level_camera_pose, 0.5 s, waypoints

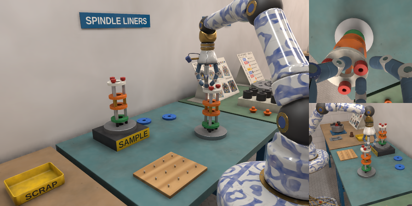R 229 229 1024, 0 100 0, 26 0 97, 32, tips 0 -24 146, 20 12 146, -21 13 147. Base. Camera 1289, -1 29 96, 100 4 0
R557557506500600500526500597032t500500500i500500500m500500500 B500500500

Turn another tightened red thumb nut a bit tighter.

R558552498m500499500
